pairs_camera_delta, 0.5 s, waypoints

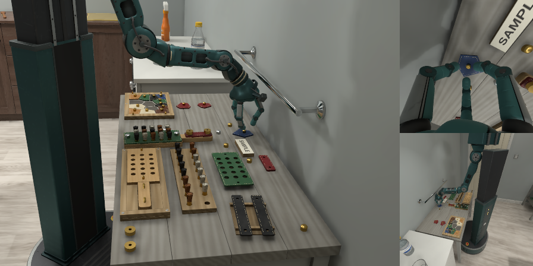R 157 -36 1327, 9 88 46, -99 12 -3, 32, tips 0 -25 153, 21 12 152, -21 12 152. Base. Camera 576, 5 -90 -43

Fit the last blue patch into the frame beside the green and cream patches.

position x=-2 y=+19 z=+9 rotation rx=-2.0 ry=-3.4 rz=+6.9 grip=-13 thumb thumb_x=+0 thumb_y=+8 thumb_z=+0 index index_x=-6 index_y=-3 index_z=+0 middle middle_x=+7 middle_y=-4 middle_z=+0 | base forward=+1 left=+0 turn_left=+0.0
